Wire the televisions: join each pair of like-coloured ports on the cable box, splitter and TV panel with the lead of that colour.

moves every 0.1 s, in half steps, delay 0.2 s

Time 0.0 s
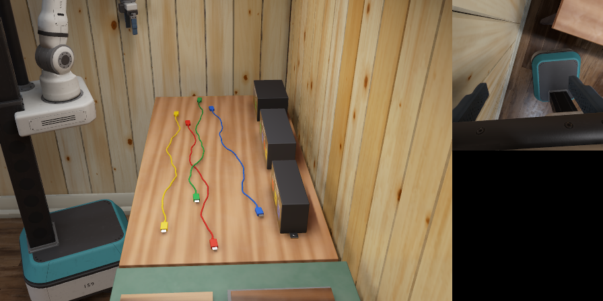C531 R389660781501600501542500409110e344562709

hold
B499500497
B498500489
B496500477
R501500498 B494500462
B492500448
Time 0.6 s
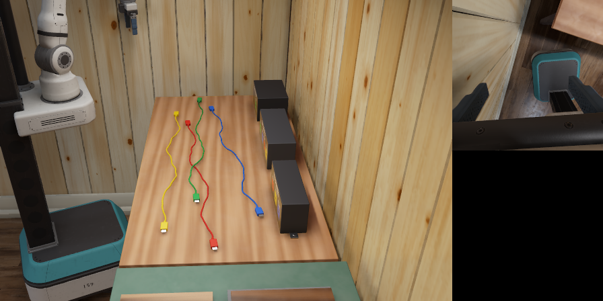C531 R390660780501600501541500409110e344562709

B490500435
R503500499 B489500423
B488500412
B487500402
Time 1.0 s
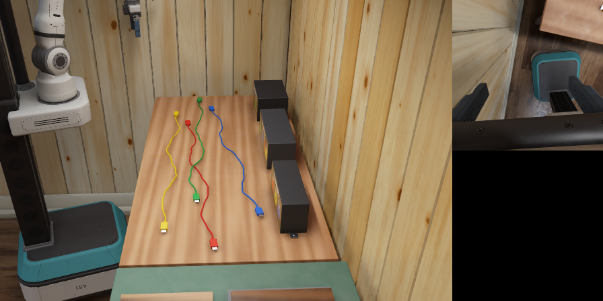C531 R396660770501600500531500405110e344562706

B486500394
R498500499 B486499388
R501500496500502500500 B486498383
B485499378
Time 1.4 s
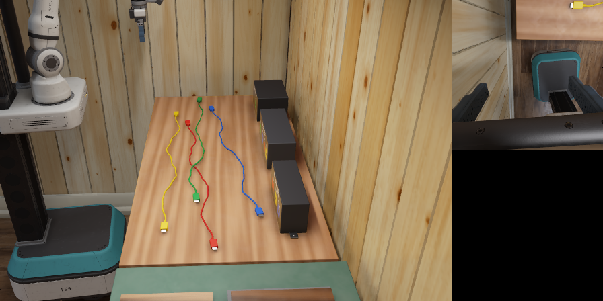C531 R407660752501600500512500401110e342562699

B486498379
B488496382
B486498386
R498500506 B486498394
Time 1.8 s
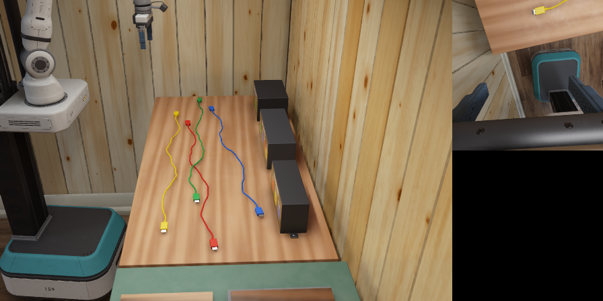C531 R415660728501600500489500401110e340562691

B490493409
B492493418
R500500500 B493495429
B496493443
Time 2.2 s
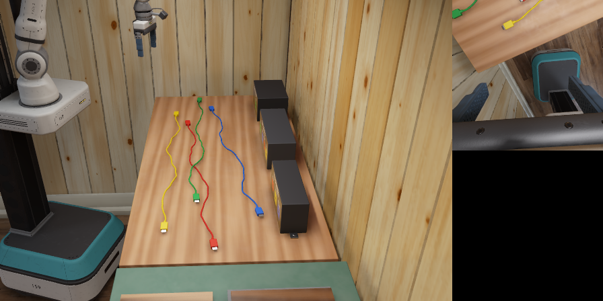C531 R418660706501600500469500405110e337562685

R501500498500498500500 B499492458
R503502497 B501493470
R500500506 B507492475
B515492475
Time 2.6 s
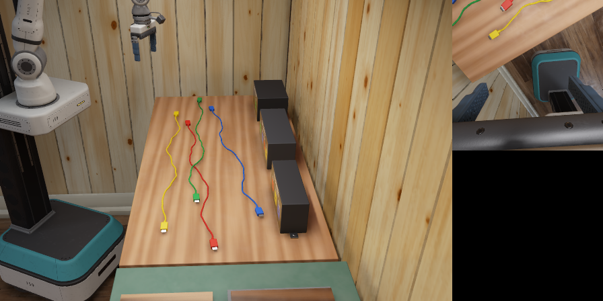C531 R418660695501600500461500408110e335562682

B522493475
R502502501 B529494476
B536494472
B541494468
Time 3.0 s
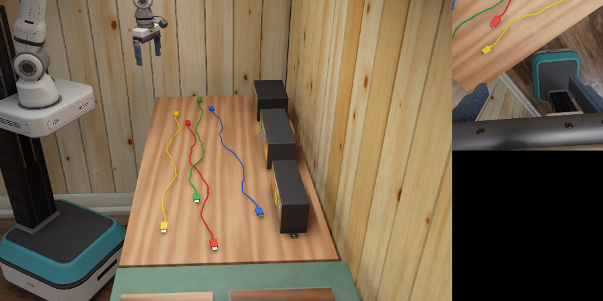C531 R424660681501600500453500412110e339562676

B545495461
B548494454
R501500496 B551494449
B551494445
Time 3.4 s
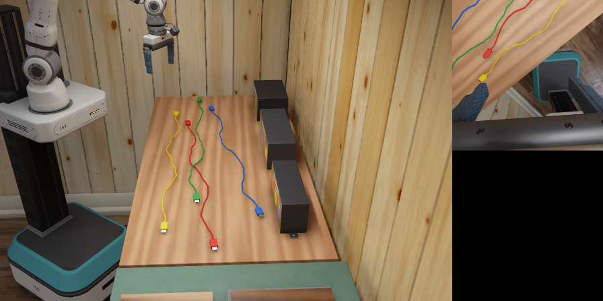C531 R438660659501600500443500418110e352562663

B551494444
B550492446
B547492448
B542492454
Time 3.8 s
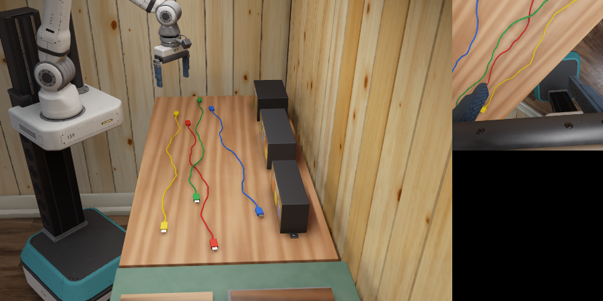C531 R452660625501600500431500428110e368562644

B538490463
B532489471
R498500499 B525489478
B518488487
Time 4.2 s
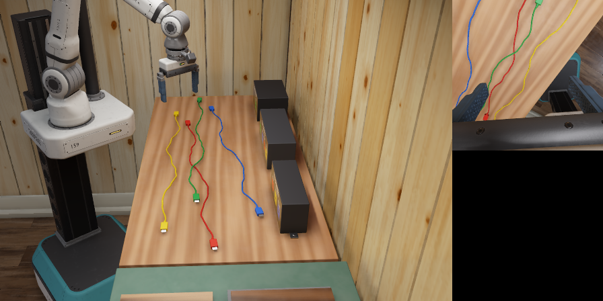C531 R460660595501600500421500439110e379562625

R500498504 B511487497
hold
hold
hold
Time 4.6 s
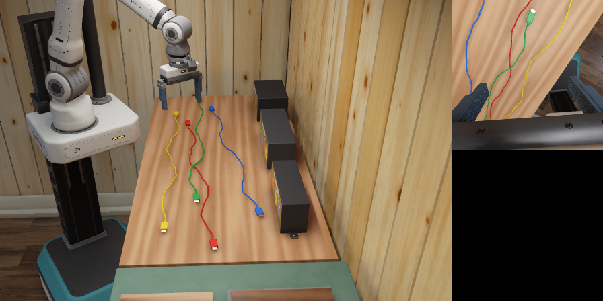C531 R462660584501600500418500443110e384562616

hold
hold
hold
R499500504500500500460 B500500500
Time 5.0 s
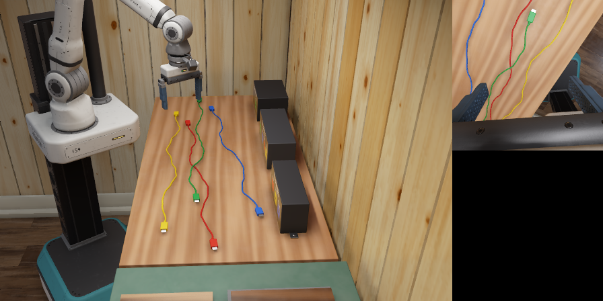C531 R462660584501600500418500443110e384562616

R500504517500500500460
R503512537500496500460
R502518572498486499460
R502524600497476497460
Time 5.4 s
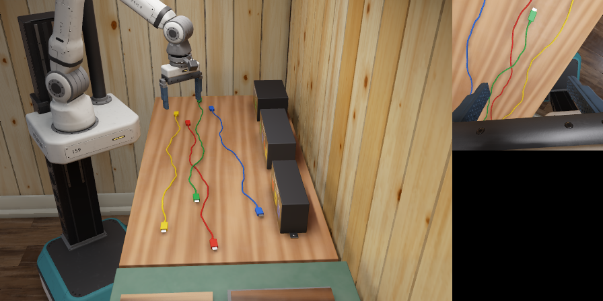C531 R463661586500600500418500442101e384562616

R503530613497464497460
R502534617496452494460
R503534619496444494465
R505534620498442495500
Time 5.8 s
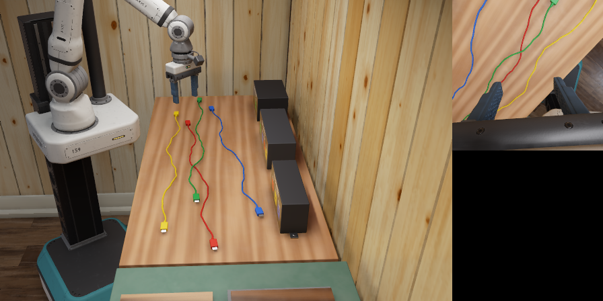C531 R463668612504600497437500423060e383562623

R505534620498442493500
R505534620499444491500
R504532622501444492500
R506532623501442492500
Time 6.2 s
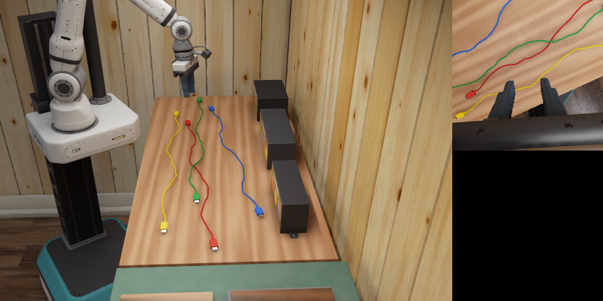C531 R465675635509600497470499405034e384562628

R506534623501442492500
R505534624503442493500
R505534624503442493500
R505534624503444493500
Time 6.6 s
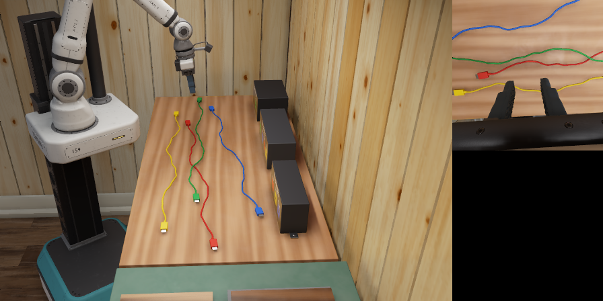C531 R466682661515599501512499401034e389564635

R505534624505444493500
R503534624507442494500
R503534624507442494500
R503534626507442494500
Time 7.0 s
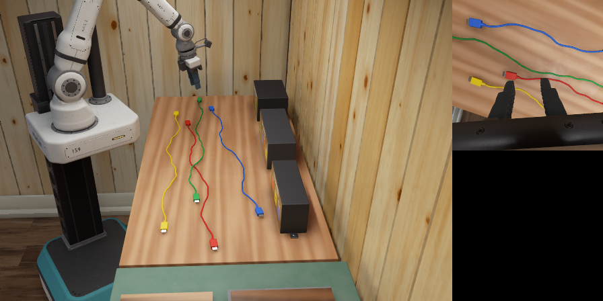C531 R467689688518598510552500415034e397568646

R503534626508442495500
R503534626508444495500
R503536624508444495500
R502542621510442497500
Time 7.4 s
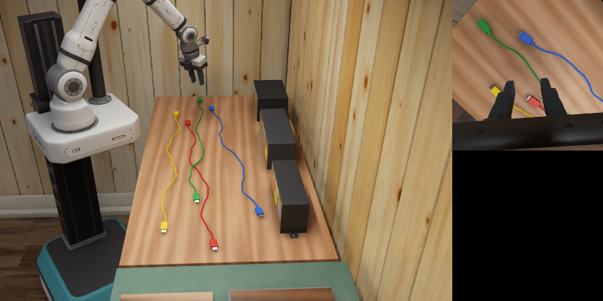C531 R467697716515596522583500444034e405576659

R501558612509446499500
R500574599509452499500
R500580577507466498500
R502576555504480500500
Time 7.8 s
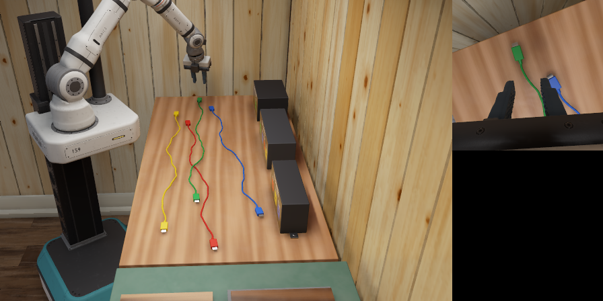C531 R468708741505595531598500482034e413588674

R502556533503490499500
R502536518503496499500
R502516507
hold
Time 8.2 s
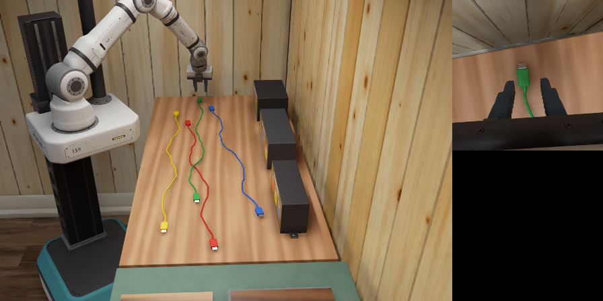C531 R468722752501594534600500496034e419602684

hold
hold
R496510500
R490524503500498500500
R488536504500496500500
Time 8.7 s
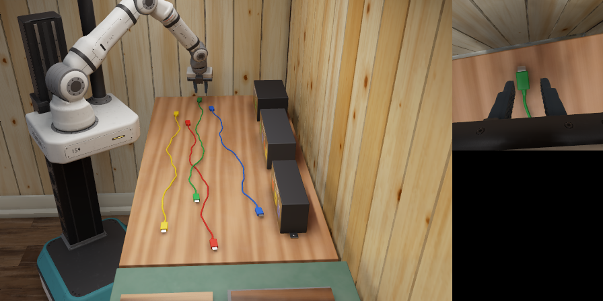C531 R468723752502594534600500496034e420604685

R490542505500496500500
R495536502
R497524501
R500510500
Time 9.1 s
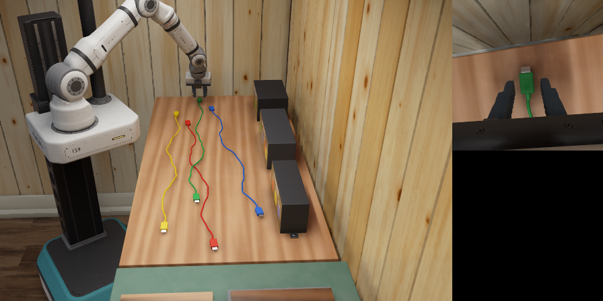C531 R466730753501594534600500498034e421608687

hold
hold
R501500498500500500465
hold
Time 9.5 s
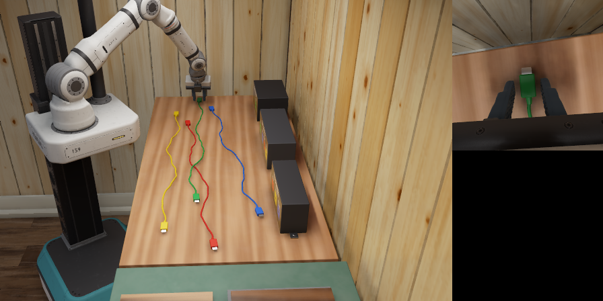C531 R466734753501594534600500498034e422610688

hold
hold
hold
hold
